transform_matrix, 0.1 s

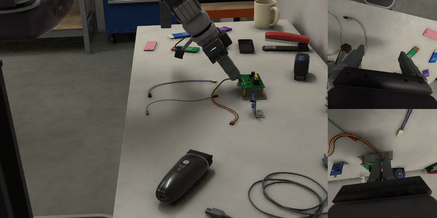R 578 -43 895, 56 -1 -83, 0 100 -1, 9. L 401 95 1016, 0 0 -100, 0 100 0, 94. Camera 397 -1219 1395, -1 89 -45, 100 -1 -4
right matrix: -0.827 -0.004 0.563 0.578 -0.010 1.000 -0.008 -0.043 -0.563 -0.012 -0.826 0.895; gripper: 0.009
left matrix: -1.000 -0.001 0.000 0.401 -0.001 1.000 0.001 0.095 0.000 0.001 -1.000 1.016; gripper: 0.094

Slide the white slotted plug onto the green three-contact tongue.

right matrix: -0.823 -0.004 0.568 0.589 -0.009 1.000 -0.006 -0.043 -0.568 -0.010 -0.823 0.896; gripper: 0.000
left matrix: -1.000 -0.001 -0.001 0.402 -0.001 1.000 0.000 0.095 0.001 0.000 -1.000 1.016
